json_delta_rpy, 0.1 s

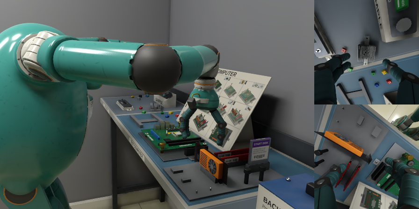R 439 -309 949, 0 0 -100, -58 81 0, 91, tips 0 -57 146, 12 50 147, -12 52 147. L 554 397 938, -1 1 -100, 94 -33 -1, 75, tips 0 47 145, 12 -46 146, -12 -46 147. Base. Camera 45 -966 1223, 35 91 -23, 94 -35 2

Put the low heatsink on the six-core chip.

{"right": {"position": {"x": 3.8, "y": -9.3, "z": 0.1}, "rotation": {"roll": 0.1, "pitch": 0.0, "yaw": 0.9}, "grip": 0.60, "thumb": {"thumb_x": 0.0, "thumb_y": 2.5, "thumb_z": 0.0}, "index": {"index_x": 0.0, "index_y": -3.9, "index_z": 0.0}, "middle": {"middle_x": 0.0, "middle_y": -3.6, "middle_z": 0.0}}}
